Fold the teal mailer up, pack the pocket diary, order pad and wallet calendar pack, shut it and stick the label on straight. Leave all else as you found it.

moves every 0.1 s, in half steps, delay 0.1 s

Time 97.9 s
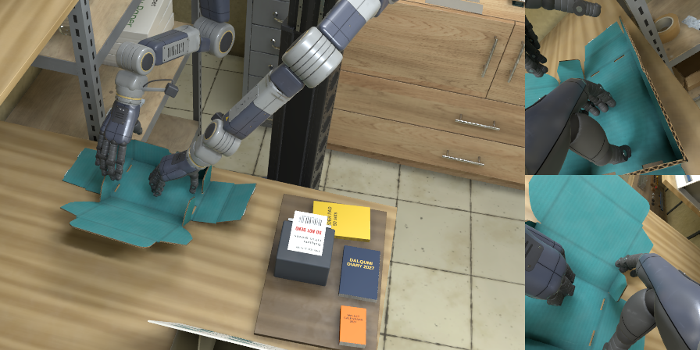C547 R440796540506600504461506408096t500473614i522616620m508616625r487617618l469611598e486769624 L467819537500600500599500485063t515492625i521414626m504414625r487414622l473411609e539706524

L504524501
L506528501
L506534501
Li500498500m500498501
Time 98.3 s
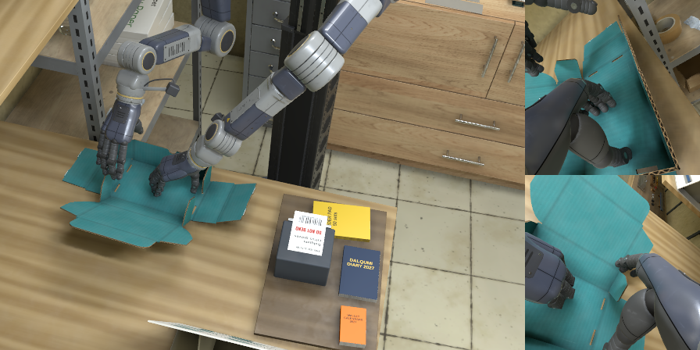C547 R440796541506600503461505408096t500473614i522616620m508616625r487617618l469611598e486769624 L467820537499600500599501486064t515494624i521415625m504415625r487414622l473411609e538707525

R498502496 Lt500497501
L508534501m500497501
Li500497500
Rt515514509i499490504m496490500r501490503l503494504 L508530501t499498501i500494500m500494501r500498500l500498499
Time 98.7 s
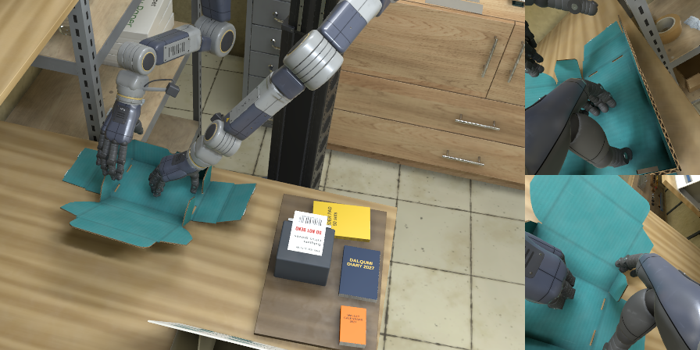C547 R440796541506600504461506408096t500473614i522616620m508616625r487617618l469611598e486769624 L467820537500600500599501486064t515495624i521415625m504415625r487414622l473411609e538707525

L508520501m500493501
Ri499492504 L506506501i500493500m500493501
L504488501t499501500m499493501
L504464501i499500500
